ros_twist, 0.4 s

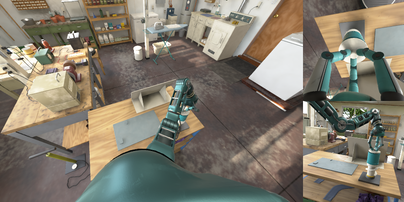R 448 -366 1091, 2 2 -100, 50 87 3, 16, tips 0 -17 151, 15 9 152, -13 8 152. Base. Camera 103 -20 1713, 60 -16 -78, -26 -97 0

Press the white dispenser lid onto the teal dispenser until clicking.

twist: {linear: {x: 0.000, y: 0.002, z: -0.011}, angular: {x: 0.00, y: 0.00, z: 0.00}}
gripper: {position: 0.001}
thumb: {thumb_x: 0.000, thumb_y: 0.000, thumb_z: 0.000}
index: {index_x: 0.000, index_y: 0.000, index_z: 0.000}
middle: {middle_x: 0.000, middle_y: 0.000, middle_z: 0.000}
cmd_vel: {linear: {x: 0.000, y: 0.000}, angular: {z: 0.000}}
